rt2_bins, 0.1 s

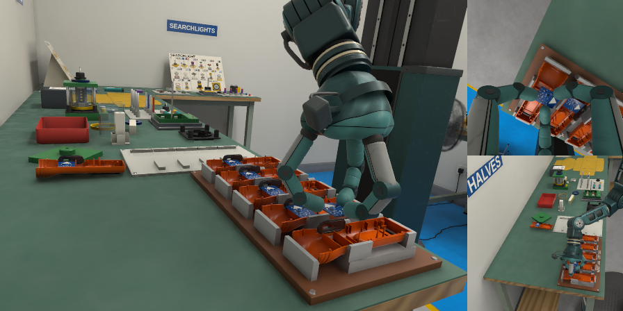R 288 344 64, -1 9 -100, 8 -99 -9, 29, tips 0 -22 135, 20 12 137, -19 11 137. Base. Camera 537 634 225, -35 -90 -27, -94 34 8

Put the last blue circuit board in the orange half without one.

0 127 129 128 128 128 128 231 128 128 128 128 128 128 128 128 128 128 128 128
